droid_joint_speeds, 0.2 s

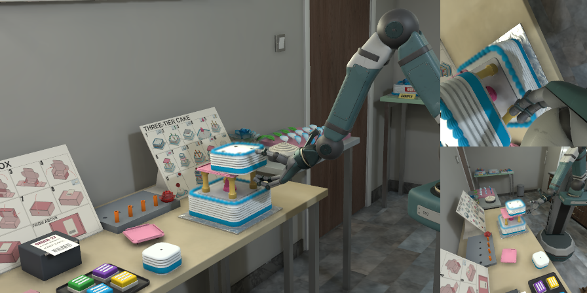R joints 62 22 135 -39 168, 318 -494 957, 58 -80 13, -8 -22 -97, 77, tips 15 1 125, 24 93 125, 7 93 125. Torso joints 570. Base. Camera 1207 729 1413, -51 -82 -25, -84 54 -5

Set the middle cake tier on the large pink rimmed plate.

[0.00, -0.08, 0.02, 0.05, 0.00, 0.20, 0.000, 0.000, 0.000, 0.000, 0.000, 0.000, 0.000, 0.000, 0.000, 0.001, 0.000, 0.000, 0.00]
